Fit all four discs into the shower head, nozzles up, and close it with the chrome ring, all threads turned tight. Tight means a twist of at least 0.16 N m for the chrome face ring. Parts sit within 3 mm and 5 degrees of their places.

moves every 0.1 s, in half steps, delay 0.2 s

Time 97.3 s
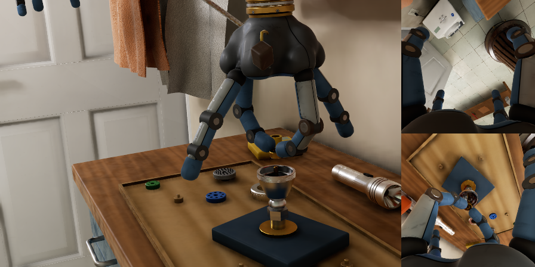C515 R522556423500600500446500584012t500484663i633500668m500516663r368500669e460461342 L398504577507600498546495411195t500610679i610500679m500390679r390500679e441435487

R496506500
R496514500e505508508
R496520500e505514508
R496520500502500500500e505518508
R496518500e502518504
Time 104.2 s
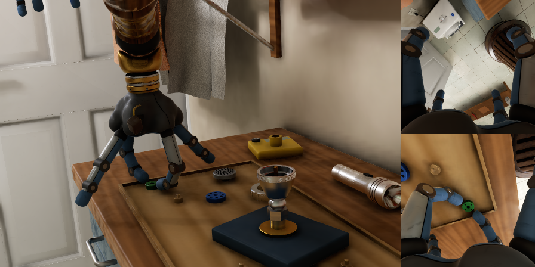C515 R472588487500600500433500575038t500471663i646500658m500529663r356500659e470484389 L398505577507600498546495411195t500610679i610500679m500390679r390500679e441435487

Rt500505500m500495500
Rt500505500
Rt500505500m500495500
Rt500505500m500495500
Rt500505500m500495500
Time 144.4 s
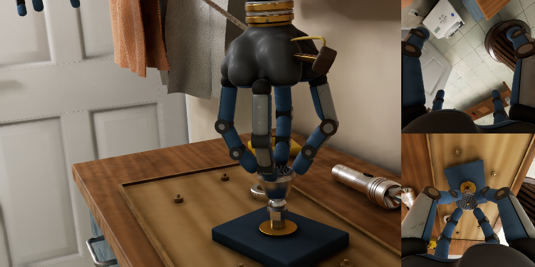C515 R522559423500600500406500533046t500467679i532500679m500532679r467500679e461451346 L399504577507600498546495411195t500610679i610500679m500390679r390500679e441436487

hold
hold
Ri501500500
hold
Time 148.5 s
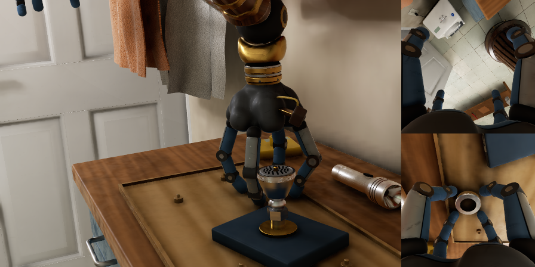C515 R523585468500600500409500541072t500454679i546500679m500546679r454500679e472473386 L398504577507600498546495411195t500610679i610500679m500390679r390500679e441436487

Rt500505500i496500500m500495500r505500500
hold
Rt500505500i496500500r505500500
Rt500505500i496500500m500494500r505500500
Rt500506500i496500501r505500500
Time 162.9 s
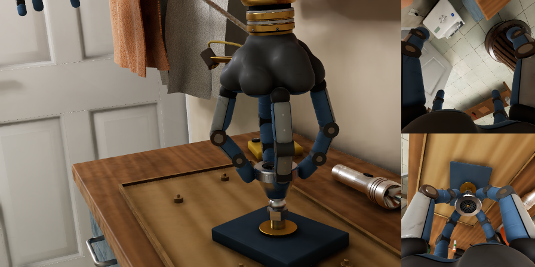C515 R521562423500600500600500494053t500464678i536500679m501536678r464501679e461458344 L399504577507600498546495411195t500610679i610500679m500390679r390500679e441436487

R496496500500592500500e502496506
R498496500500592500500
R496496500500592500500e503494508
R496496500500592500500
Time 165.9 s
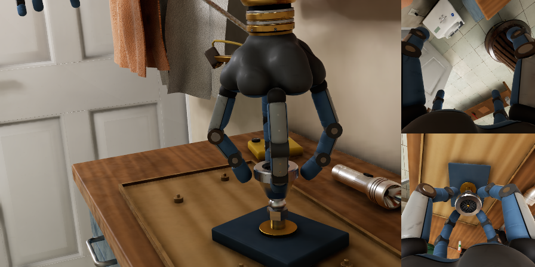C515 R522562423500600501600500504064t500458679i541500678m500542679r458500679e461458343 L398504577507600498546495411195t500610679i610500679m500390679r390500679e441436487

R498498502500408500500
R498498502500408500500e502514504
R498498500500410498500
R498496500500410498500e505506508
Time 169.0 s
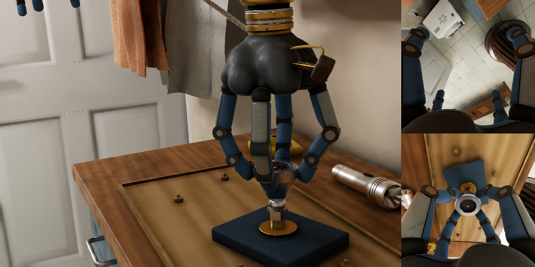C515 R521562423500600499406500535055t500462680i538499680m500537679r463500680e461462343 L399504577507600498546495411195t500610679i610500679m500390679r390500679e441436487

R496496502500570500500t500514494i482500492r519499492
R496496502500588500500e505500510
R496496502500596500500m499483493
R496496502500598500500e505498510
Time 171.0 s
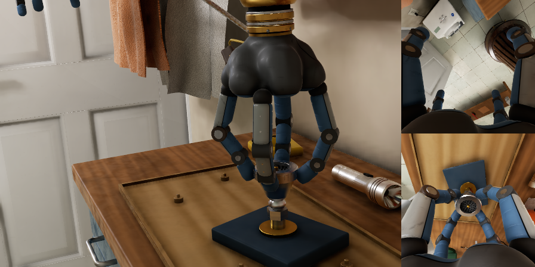C515 R521562423500600500591500459052t500465679i536500678m500536679r464501679e461457344 L399504577507600498546495411195t500610679i610500679m500390679r390500679e441436487

R496496502500590500500
R496496502500592500500e503494508
R496496502500592500500e505484516
R496496502500588500500e506464524
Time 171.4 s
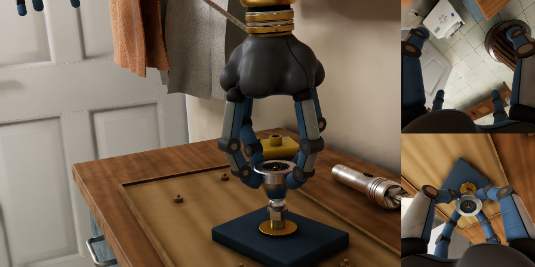C515 R521562423500600500544500410052t500465679i536500678m500536679r464501679e461455345 L399504577507600498546495411195t500610679i610500679m500390679r390500679e441435487

R496496502500574500500e506466524
R496496502500556500500
R496496500500530500500
hold
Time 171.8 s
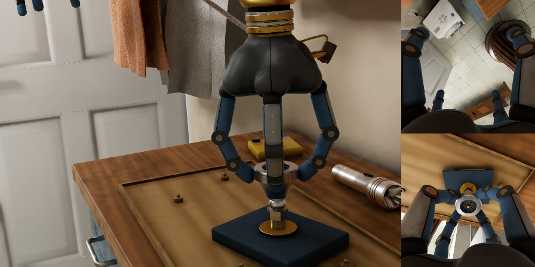C515 R521562423500600500481500402052t500465679i536500678m500536679r464501679e462448348 L399504577507600498546495411195t500610679i610500679m500390679r390500679e441435487

hold
Rt500509496i488500495m499487495r513498495
R496496502500498500500t500503499i496500499m500496499r504500499
Rt500499500i501500500m500501500r499500500
R496496502500494500500t500499500i501500500m500501500r499500500
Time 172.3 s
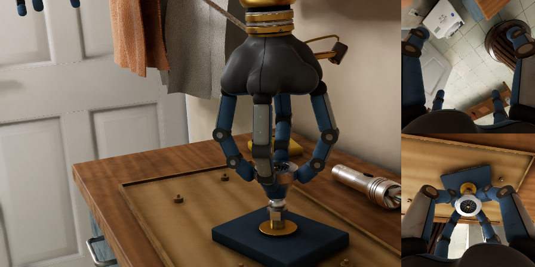C515 R521562423500600500468500405052t500464679i536500678m500536679r464501679e462448348 L399504577507600498546495411195t500610679i610500679m500390679r390500679e441435487

R498498502500474500500t500498500i501500500m500502500r498500500
R498498500500452498500t500498500i501500500m500502500r498500500
R498498500500430498500t500496499i503500499m500504499r496500499e501540490
R498498502500416500500i503499499m500503499
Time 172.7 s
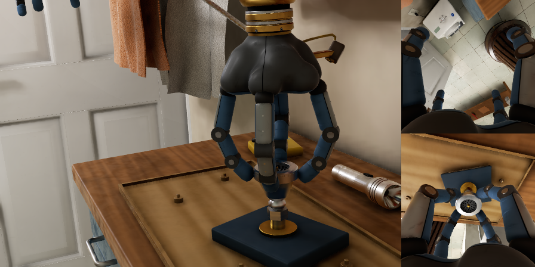C515 R521562423500600500477500403057t500462679i539500679m500539679r462500679e462448348 L398504577507600498546495411195t500610679i610500679m500390679r390500679e441435487

R498500500500410500500t500498500i502500500m500501500r498500500
R498498500500408500500e502516502
R496498502500408500500
R498496502500408498500e502514502
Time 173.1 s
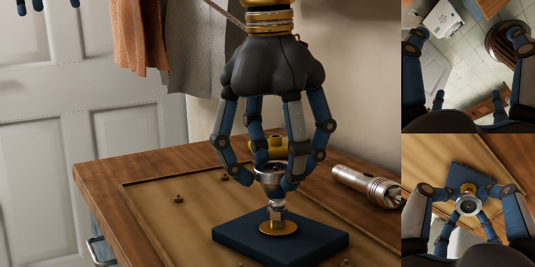C515 R521562423500600501536501407064t500458679i542500678m500542678r459500678e461455345 L398504577507600498546495411195t500610679i610500679m500390679r390500679e441435487

R498498500500408498500
R498498500498408500500e505514508
R496498500498408500500e505512508
R498498502500408500500e502512504
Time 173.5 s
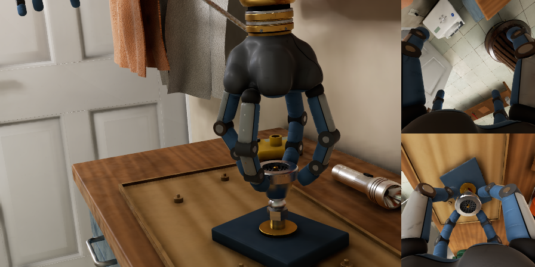C515 R521562423500600501584500445064t500458679i542500679m500541679r459500679e461457344 L399504577507600498546495411195t500610679i610500679m500390679r390500679e441435487

R498498502500408500500
R498498500500408500500e505510508
R498498500500408500500
R498496500500410500500e502506506
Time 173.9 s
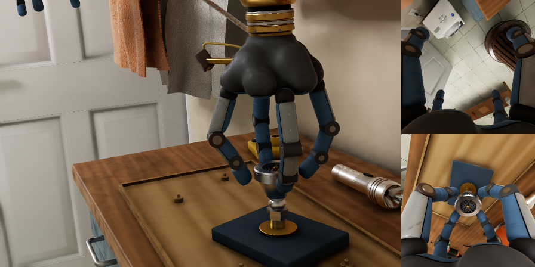C515 R521562423500600501598500521064t500458679i542500679m500541679r459500679e461459343 L398504577507600498546495411195t500610679i610500679m500390679r390500679e441436487

R496498500500410498500
R498498502500408498500e502510504
R498498502498408500500
R498498502498408500500e505508510
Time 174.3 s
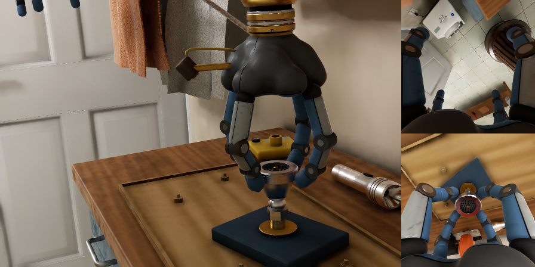C515 R521562423500600501561500579064t500458679i542500679m500541679r459500679e461460343 L398505577507600498546495411195t500610679i610500679m500390679r390500679e441436487

R496500502500408500500
R496496502500408500500e502510504
R496498500500408500500e502502506
R498498500500408498500
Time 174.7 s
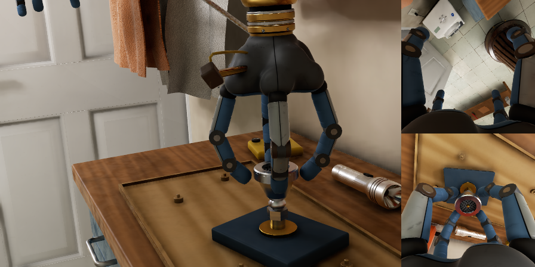C515 R521562423499600500495500600064t500458679i542500679m500541679r459500679e461461343 L398505577507600498546495411195t500610679i610500679m500390679r390500679e441436487

R498498500500408498500e502510504
R498496502500410500500
R496498502500422500500e505510508
R496498502500438500500
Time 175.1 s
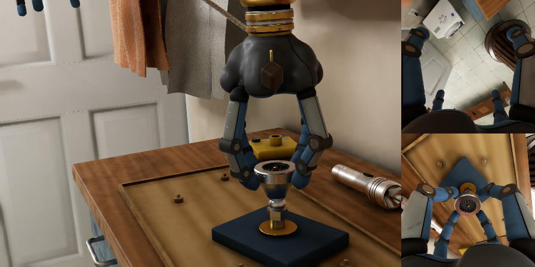C515 R521562423500600500431500572064t500458679i542500679m500541679r459500679e461462343 L399504577507600498546495411195t500610679i610500679m500390679r390500679e441436487

R498498500500462498500
hold
hold
R498496502500502500500t500502500i498500500m500499500r502500500
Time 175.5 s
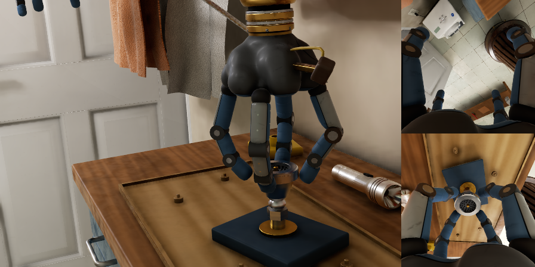C515 R521562423500600500406500535064t500458679i542500679m500541679r459500679e461463342 L399505577507600498546495411195t500610679i610500679m500390679r390500679e441435487

Rt500506500i495500500m500495500r505500500
R498498502500502500500i495500500
R496498502500504500500t500506500i495500500m500495500r505500500
R496498502500504500500t500500499i495500500m500499500r501499500
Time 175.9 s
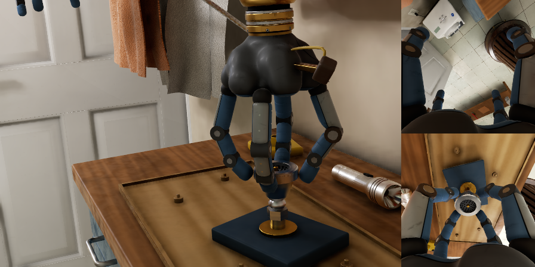C515 R521562423500600500406500533060t500461679i540500679m500540679r461500679e461463342 L398504577507600498546495411195t500610679i610500679m500390679r390500679e441435487

R496498500500508500500t500505498i494500498m499494498r506499498e505496510
R496498500500526500500t500510496i488500495m499487495r513499495
R498498502500548500500t500514494i483501492m500482492r519500492
R498498502500570500500e505502510
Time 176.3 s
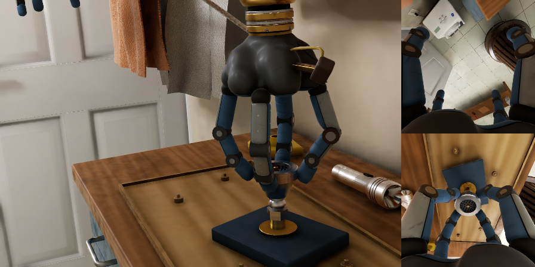C515 R521562423500600500407500537055t500462679i537500679m500537679r463500679e461462343 L398504577507600498546495411195t500610679i610500679m500390679r390500679e441435487

R496498502500586500500m500484493
R496498500500592500500e502500506
R496496500500594500500
R496496502498594500500e505502510
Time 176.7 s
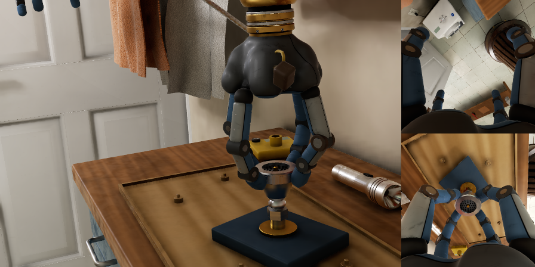C515 R521562423500600500436500577052t500464679i536500679m500536678r464500679e461462343 L399504577507600498546495411195t500610679i610500679m500390679r390500679e441436487

R496498502500594502500e505500510
R496498502500594500500
R496496502500594500500e505498510
R496496502500594500500
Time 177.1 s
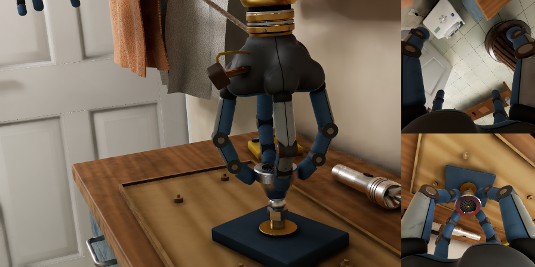C515 R522562423500600500502500600052t500464678i536500678m500536678r464501679e461461343 L399504577507600498546495411195t500610679i610500679m500390679r390500679e441435487

R496498502500594500500e502500506
R496496502500592500500
R496496502500592500500e505500510
R496498502500594500500e503494508
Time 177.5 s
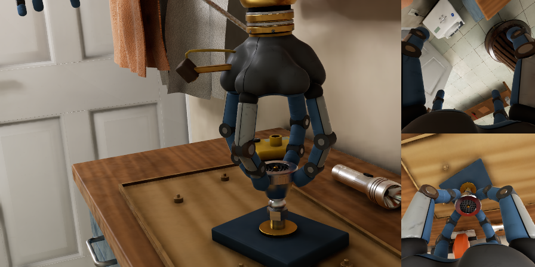C515 R521562423500600500568500574052t500464678i536500678m500536678r464501679e461460343 L399504577507600498546495411195t500610679i610500679m500390679r390500679e441435487

R496496502502594500500
R496496502502594500500e502502504
R496498502500594502500i484499493m500483493r518499492e505494512
R496498502500594500500
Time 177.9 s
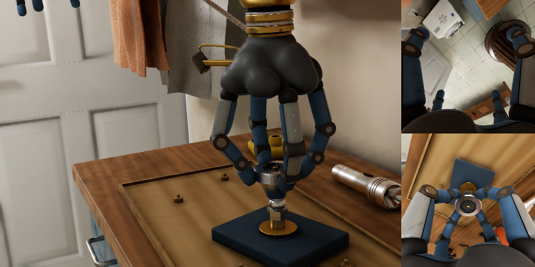C515 R521562423500600500599500512052t500464678i536500678m500536678r464501679e461458344 L398504577507600498546495411195t500610679i610500679m500390679r390500679e441436487

R496496502500594500500
R496496502500592500500e505498510
R496496502500592500500
R496496502502594500500e505494510
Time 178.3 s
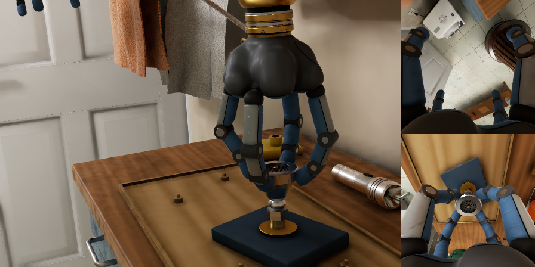C515 R521562423500600500582500443052t500464678i536500679m501536678r464501679e461457344 L398504577507600498546495411195t500610679i610500679m500390679r390500679e441436487

R496496502502594500500
R498498502500594500500t500511496i483501493m497483493r516497493e505490514
R498498502500592500500e508456531
R498496502500574500500e506450532
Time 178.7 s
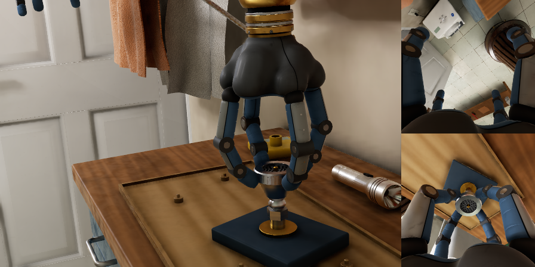C515 R521562423500600500525500403052t500464678i537499679m502536678r465502678e461455345 L399504577507600498546495411195t500610679i610500679m500390679r390500679e441435487

R496496502500550500500t500512495i483509493m489483493r516489493
R496496502500526500500i485514493m486484493r517484493
Ri485517493m484483492r517482492
Rm489482492r517490492
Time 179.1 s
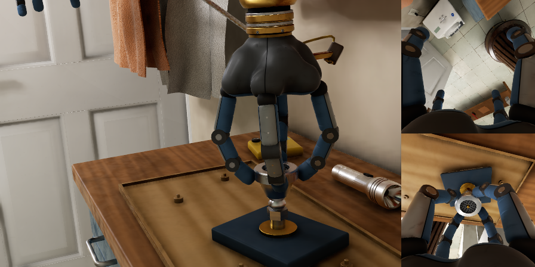C515 R522562423500600500473500404051t500465678i535491678m509536678r465509678e462446349 L399505577507600498546495411195t500610679i610500679m500390679r390500679e441436487

R496496500500504500500i483509492m492482492
hold
Rt500510496i485504494m496485494r514496494
Rt500504499i494502498m497494498r506498498
Rt500499500i500501500m499500500r499500500
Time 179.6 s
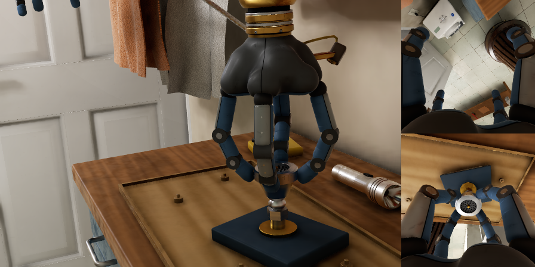C515 R521562423500600500470500405052t500464678i537500678m502536678r465500678e462446349 L399504577507600498546495411195t500610679i610500679m500390679r390500679e441435487

Ri501501500m499501500
Rt500499500i501501500m500502500r498499500
Rt500498500i501501500m500502500r498500500
Rt500496500i504501500m500504500r496500500
Rt500490499i511501499m499509500r490500500
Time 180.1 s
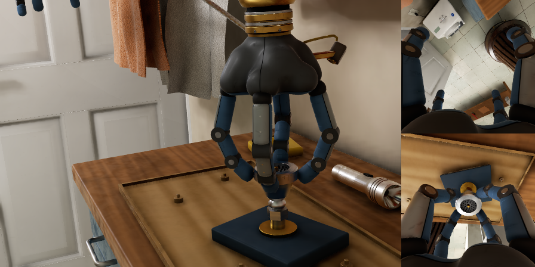C515 R521562423500600500469500405056t500462679i539499679m502538679r463500679e462446349 L398504577507600498546495411195t500610679i610500679m500390679r390500679e441435487

Rt500486500i515500500m499514500r485500500
Rt500483500i517500500m499517500r482500500
Rt500483500i517500500m499518500r481500500
Rt500483500i517500500m499519500r482500500
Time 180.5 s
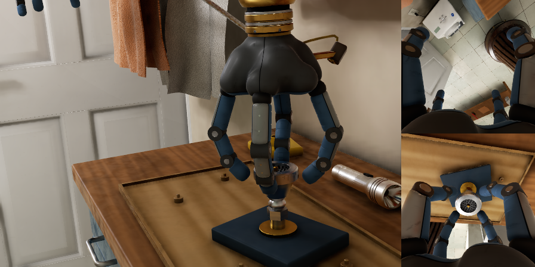C515 R521562423500600500468500405076t500452679i549500679m501547679r453500679e462446349 L398504577507600498546495411195t500610679i610500679m500390679r390500679e441436487

Rt500483500i518500500m500519500r482500500
Rt500483500i518500500m500518500r482500500
Rt500483500i518500500m500518500r482500500
Rt500483500i518500500m500518500r482500500
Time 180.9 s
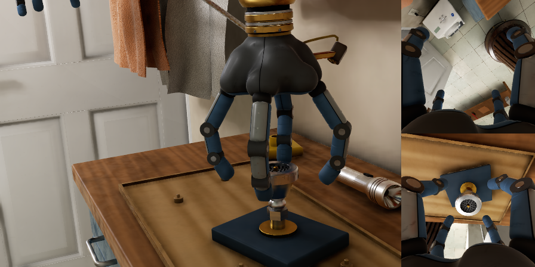C515 R521562423500600500468500405121t500429679i570500679m500570679r431500679e462446349 L398504577507600498546495411195t500610679i610500679m500390679r390500679e441436487

Rt500485500i518500500m500518500r482500500
Rt500483500i518500500m500518500r482500500
Rt500486500i516500499m500516499r483500499
Rm500510499
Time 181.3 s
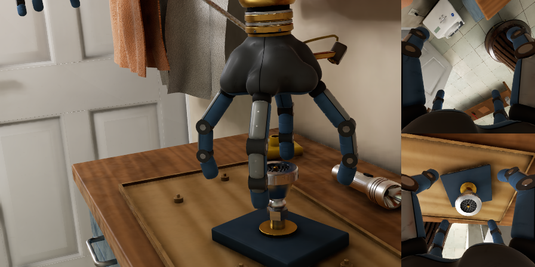C515 R521562423500600500468500405166t500407679i593500679m500593680r407500679e462446349 L398504577507600498546495411195t500610679i610500679m500390679r390500679e441436487

Rt500495500r495500500
Rt500495499
Rt500498499
hold
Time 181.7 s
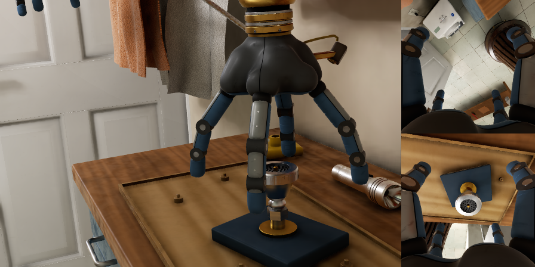C515 R521562423500600500468500405195t500392679i609500678m500609679r390500678e462446349 L398504577507600498546495411195t500610679i610500679m500390679r390500679e441436487

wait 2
R498496502
R498482500
R496466500e498482504
R492454501500496496500
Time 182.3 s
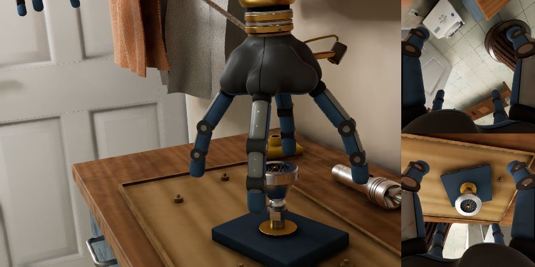C515 R521562423500600500468500405195t500390678i609500678m500610679r390500679e462446349 L398504577507600498546495411195t500610679i610500679m500390679r390500679e441436487

R486452501501488492500
R482454499501478488500
R478458496501472486500
R476462496501470482500e476464474
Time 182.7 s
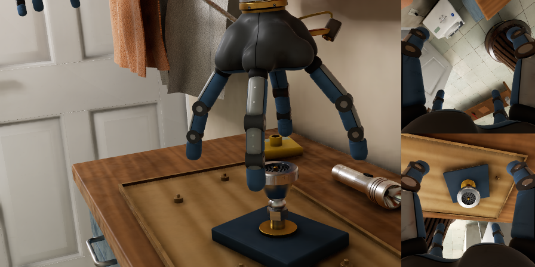C515 R520554423503600500472501404195t500390678i609500678m500610679r390500679e459440347 L399505577507600498546495411195t500610679i610500679m500390679r390500679e441436487

R474466496501468482500e474464474
R470470496499468482500e475490462
R468474496497468482500e478520449
R466476495497468480500e478530447
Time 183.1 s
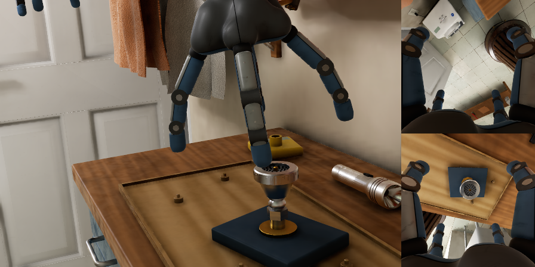C515 R516545422516599503495504400195t500390678i609500678m500610679r390500679e453431340 L398504577507600498546495411195t500610679i610500679m500390679r390500679e441436487

R463474493497470480500e474528448
R467472494495476484500e479526459
R478472500495484490500e488516477
R488482503498492494500e495502492
